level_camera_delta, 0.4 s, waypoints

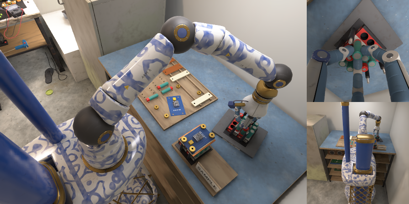R 368 649 405, -3 100 -2, 44 4 90, 14, tips 0 -16 146, 12 7 146, -13 7 146. Base. Camera 1597, 1 79 61, 100 -2 0

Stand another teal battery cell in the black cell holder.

R500514500500500500487t500505498i493497496m506496497 B500500500
